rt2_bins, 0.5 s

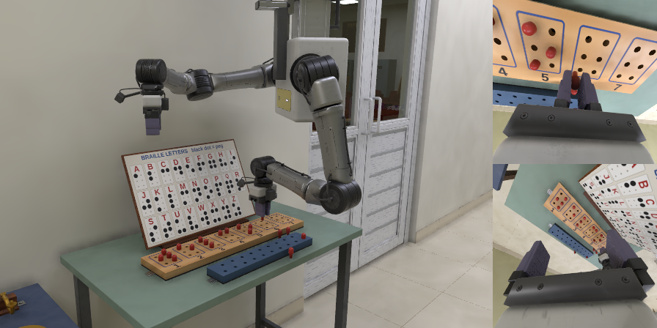R 540 177 396, 0 0 -100, 0 -100 0, 94. L 167 42 61, 0 0 -100, -82 -57 0, 14. Base. Camera 457 1499 581, -15 -96 -22, -99 15 1

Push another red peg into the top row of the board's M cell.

0 128 128 128 128 128 128 0 140 94 111 128 128 128 254 128 128 128
